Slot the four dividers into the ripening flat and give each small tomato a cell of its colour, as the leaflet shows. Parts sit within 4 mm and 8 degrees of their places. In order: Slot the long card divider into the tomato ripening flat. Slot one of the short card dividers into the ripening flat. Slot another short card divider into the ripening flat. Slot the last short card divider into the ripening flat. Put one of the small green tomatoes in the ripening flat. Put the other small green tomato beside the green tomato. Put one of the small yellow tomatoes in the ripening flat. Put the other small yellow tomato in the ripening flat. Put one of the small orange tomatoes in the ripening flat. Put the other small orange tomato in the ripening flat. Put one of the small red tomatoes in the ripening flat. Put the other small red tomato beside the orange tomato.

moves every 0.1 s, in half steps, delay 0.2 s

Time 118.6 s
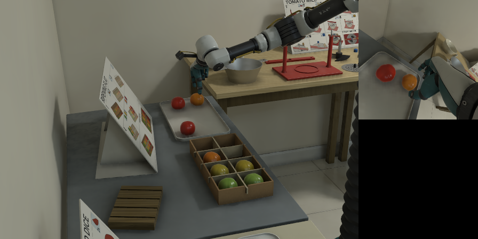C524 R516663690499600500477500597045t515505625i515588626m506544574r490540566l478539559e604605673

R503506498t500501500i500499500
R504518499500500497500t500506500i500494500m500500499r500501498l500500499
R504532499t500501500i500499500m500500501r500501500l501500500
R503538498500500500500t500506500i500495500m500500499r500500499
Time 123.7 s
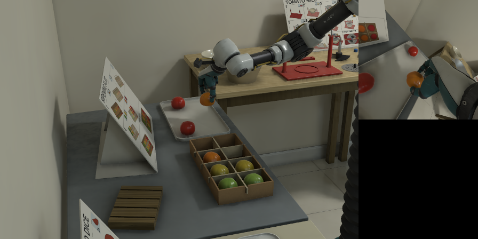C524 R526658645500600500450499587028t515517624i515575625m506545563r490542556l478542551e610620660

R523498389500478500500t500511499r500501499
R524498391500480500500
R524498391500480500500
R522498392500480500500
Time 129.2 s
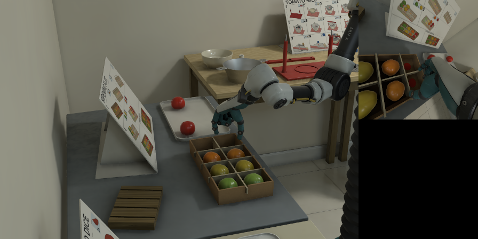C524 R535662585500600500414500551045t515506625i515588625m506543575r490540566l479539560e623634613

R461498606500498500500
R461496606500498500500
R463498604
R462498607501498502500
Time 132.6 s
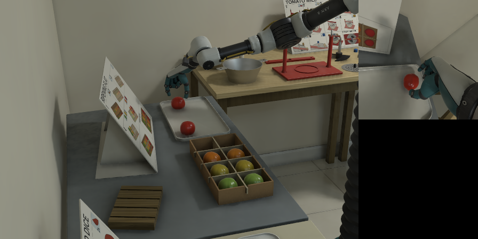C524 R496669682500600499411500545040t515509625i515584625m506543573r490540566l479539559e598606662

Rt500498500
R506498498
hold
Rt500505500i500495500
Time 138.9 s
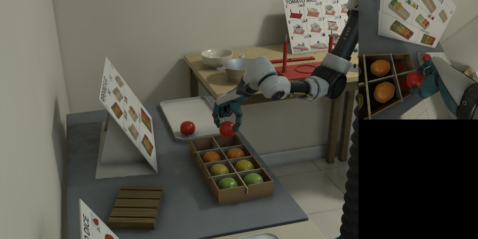C524 R537658587500600500415500553030t516516624i516577625m506545563r490543556l478541551e624634614

R504522499
R504538499
R502544499
R502546499
R504542499t500511499
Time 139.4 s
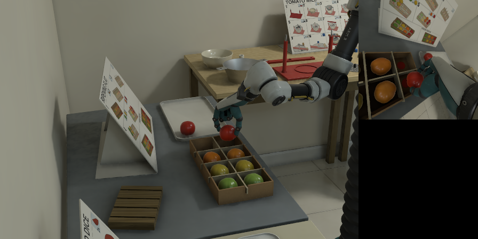C524 R538665587500600501415499552030t516516624i516577625m506545563r490543556l478541551e626635614

R504530499
R503518500t500509499i501491499
R502504499t500503500i500497500
Rt501499500i500501500
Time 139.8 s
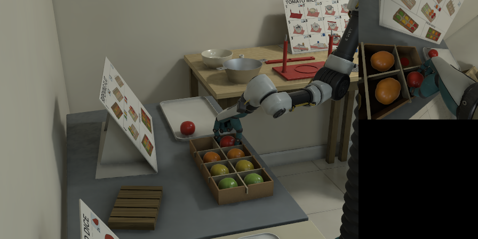C524 R538673587500600501415499552031t515515625i516577625m506545563r490543556l478541551e628636615

Rt501497500i500503500
Rt500497500i500503500
hold
Ri500501500
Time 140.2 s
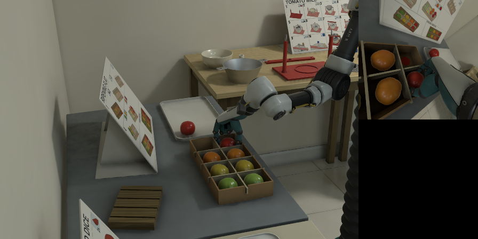C524 R538674587499600501415499552035t516513625i516580625m506545563r490543556l478541551e628636615

Rm500499503r500498502l500499502
Ri500501500m500498507r500499504l501497503
Rm500498507r500497504l500498505
Rm500500506r500497503
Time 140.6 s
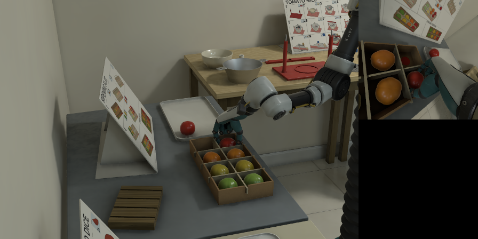C524 R538674587499600501415499552036t516511625i515581625m506544566r490542558l478540553e628636615

Rm500500503r500498503l500500503
Rr500500502
R503490500
R503480500r500501501
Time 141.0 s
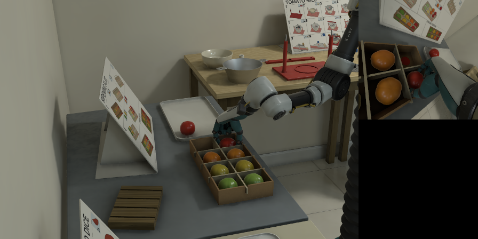C524 R538674587499600501415499552036t516511625i515582625m506543572r490539562l478539557e628636615

R502466499m500500501r500500502l501500501
R498454501l501500502
R494450509m500500502r500500502
R480458527500498500500t500494500i500507500
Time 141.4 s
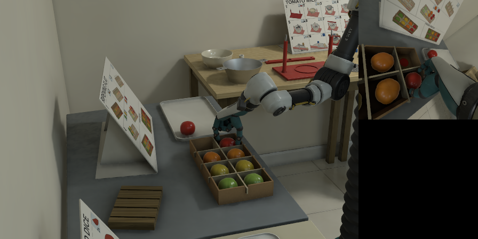C524 R537668587499600500415499552036t515511625i515582625m506543572r490540564l479539558e627636614

R462472546r500500502
R446486565500496500500
R434494576500494500500
R430500581500494500500
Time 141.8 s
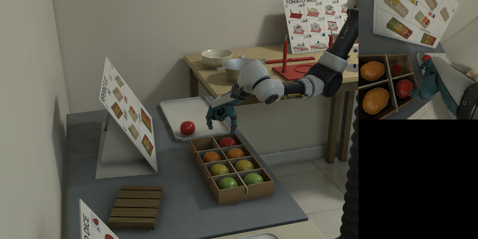C524 R530662595500600500414499551045t515506625i515588625m506543574r490540566l479539559e620633622

R429500582500494500500
R430500581
R435498577498496501500
R447498563498496501500
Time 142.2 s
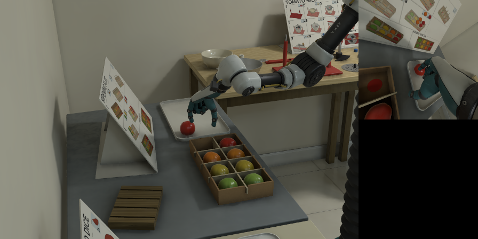C524 R514663612500600500412500548046t515505625i515588625m506543574r490540566l479539559e609627634

R462498546
R479498525501498502500
R494496512
hold
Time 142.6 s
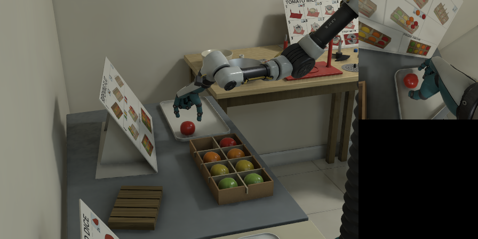C524 R505664623500600500411500546046t515505625i515588625m506543574r490540566l479539559e604622639

hold
hold
R503508500t500501500i500498500
R503520500t500506500i500493500m500500499r500501498l500500499
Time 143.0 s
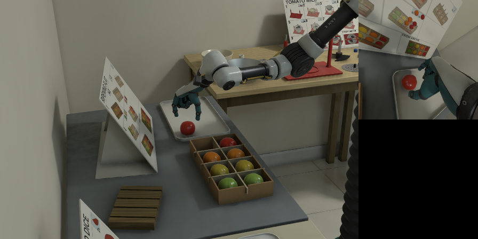C524 R505664623500600500411500545046t515505625i515588625m506543574r490540566l479539559e604622639

R503532500t500501500i500498500m500500501r500501500l500500501
R503536500t500506500i500494500m500500499r500500499l500500499
R503530500t499500500i500501500m500500501r500500501l500500501
R503520500
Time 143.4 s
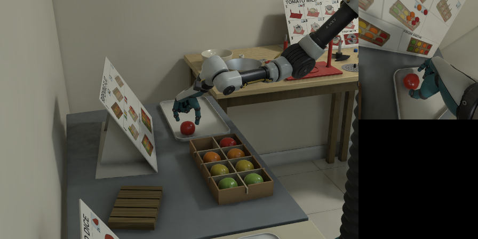C524 R505670623500600500411500545040t515508625i515584625m506543574r490540565l479539559e605623637

Rt500499500
hold
hold
Rt500504500i500495500
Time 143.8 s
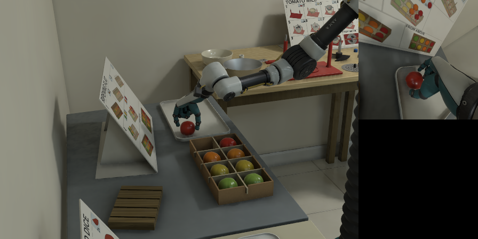C524 R505673623500600500411500545040t515509625i515585625m506543574r490540566l479539560e605623636

hold
Ri500495500
Rt500503500i500495500
Rt500503500i500495500
Rt500499500i500499500
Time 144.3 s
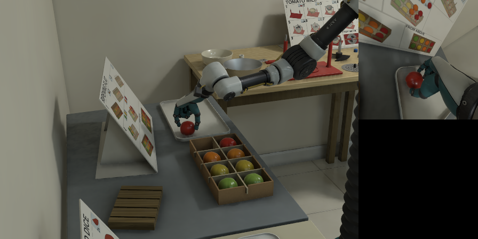C524 R505673623500600500411500545033t515512625i515578625m506543574r490540566l479539560e605623636

Rt500503499i500496499m500500499r500500499l500500499
Rt500508499i500492499m500500497r500500497l501500497
Rt501512499i501489499
Rm500500497r500500497l501501497
Rt501513499i501488499m500500497r500500497l501500497
Ri501488498m500500497l500500498
Rm500500497r500500497l500500498
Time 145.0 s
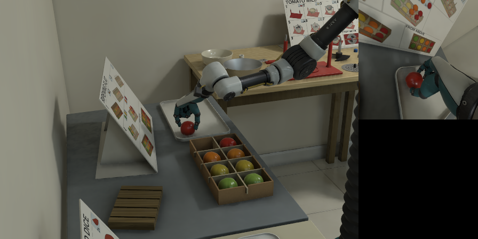C524 R505673623500600500411500545030t515515624i515576626m506543570r490540562l479539556e605623636

Rt500512498i501488498m500500497r500500497l500500498
hold
Rt500513498m500500497r500501498l500501498
R503492498
R502486499
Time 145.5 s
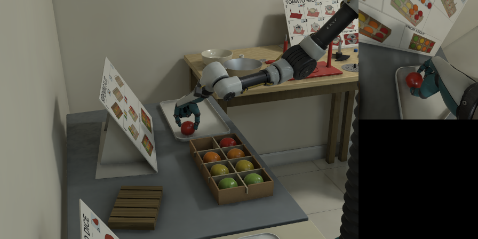C524 R505673623500600500411500545029t515515624i515575625m506543566r491540559l479539553e605623636

R502472499m500501498r499501499l500501499
R503458500
R504446499
R505440496m500501499r500501499l500501499
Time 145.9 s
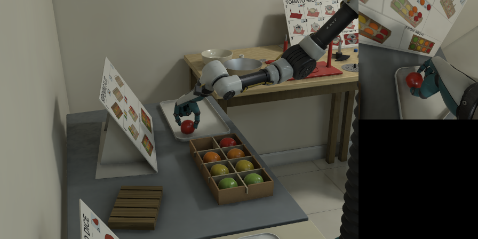C524 R505670623500600500411500545029t515515624i515575625m506544564r490541557l478541552e605623638

R509446478
R515458457500502500500
R525476429500504500500
R531488410500506500500
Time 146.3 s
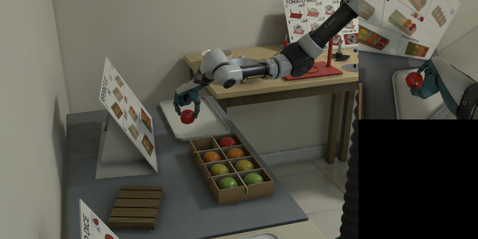C524 R506660620500600500411500546030t514515624i515575625m506545562r490542556l478542551e604622637

R534496398499506498500
R535496395500506500500
R534498398500506500500
R531498408500506500500
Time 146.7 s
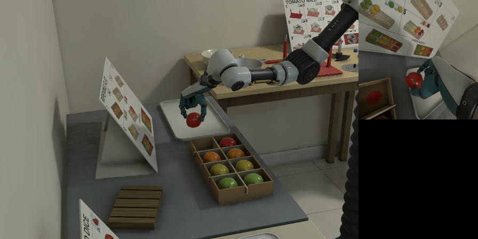C524 R512658601500600500413500549030t514515624i515575625m506545562r490542556l478542551e607625620

R525496429
R517496455500502500500
R509496478
hold
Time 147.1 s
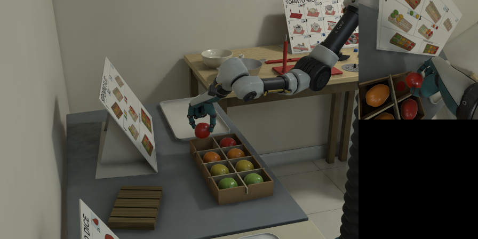C524 R518658584500600500415500552030t514515624i515575625m506545562r490542556l478542551e610624607

R503496500t502512499r500501500
hold
hold
R504508499
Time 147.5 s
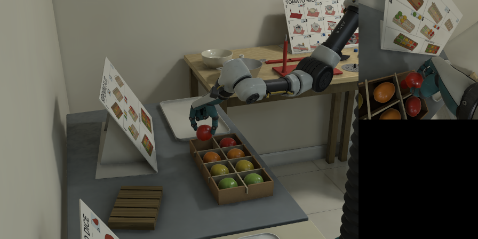C524 R518658583500600500415500552030t515515624i515575625m506545562r490543556l478542551e610624606

R504520499
R504536499
R503544500
R503548500
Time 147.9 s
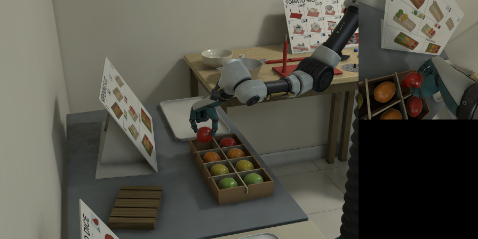C524 R518662582500600500415500552030t516515625i515575625m506545562r490543556l478542551e611625607

R502542499
R503528498
R503516500t500509499i501491499
R503504500501500502500t500503500i500497500
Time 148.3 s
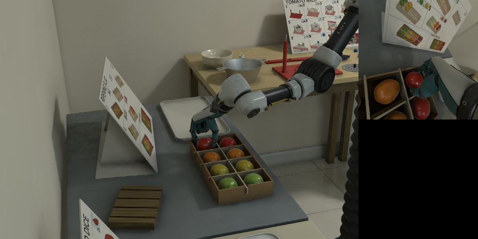C524 R518672582500600500415500552030t516515625i515575625m506545562r490543556l478542551e612625606

Rt500499500i500501500
Rt500497500i500503500
Rt500496500i500504500
hold
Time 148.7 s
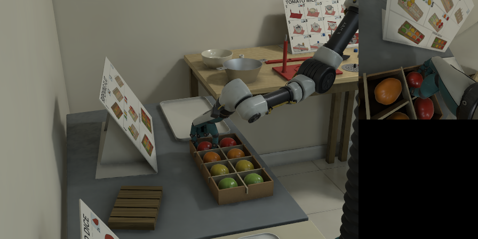C524 R518673582500600500415500552033t515513625i515578626m506545562r490543556l478542551e612626606

Rt500499500m500500501r500500501l500500501
Rt500501500m500499504r500498502l501498502
Ri500501500r500498502
Ri500501500r500500502l500500501
Rr500500501l500500501
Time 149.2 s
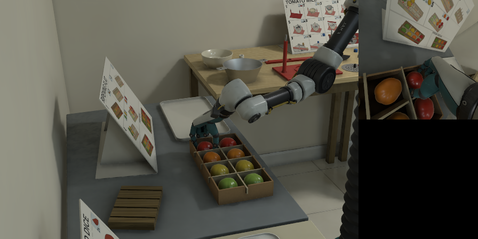C524 R518673582500600500415500552036t515512625i515580626m506544566r490541558l479540552e612626606

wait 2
R503490500
R503484500i500501500
R503468500m500500501r500500501l500500501
R503454500m500499504r500500502l500500502
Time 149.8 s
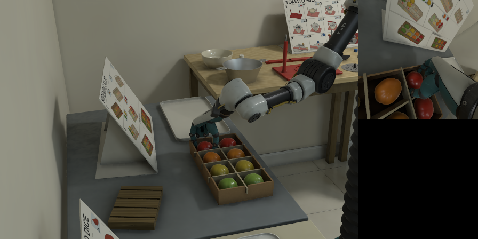C524 R518672582500600500415500552036t515512625i515581626m506544566r490541559l478540553e612626606

R502434499m500499505
R502422499t500494500i500506500m500500505r500500502l500500502
R503414500t500487500i500513500m500500504r500500502
R503416500l500500502
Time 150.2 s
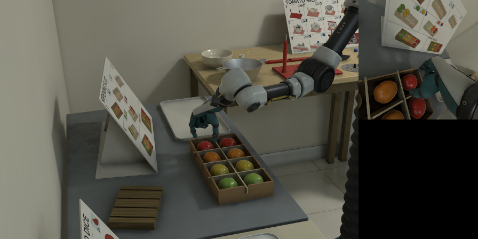C524 R518660582499600500415499552037t515511625i515582626m506543571r490541561l478540555e611625606

R503432500r500500502
R503454500l500500502
R503476500r500500502
hold
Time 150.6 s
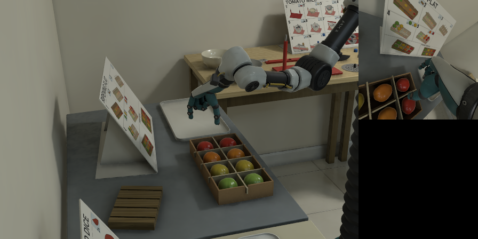C524 R518647582500600500415500552054t515499625i515594626m506543574r490541563l478540557e608622606

Rr500499502l501499502
hold
Rl501499501
hold
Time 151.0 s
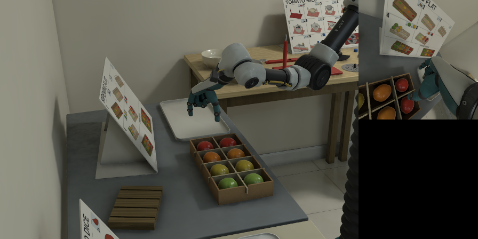C524 R518646582500600500415500552055t515499625i515594626m506543574r490541566l479539560e608622605

hold
hold
hold
hold
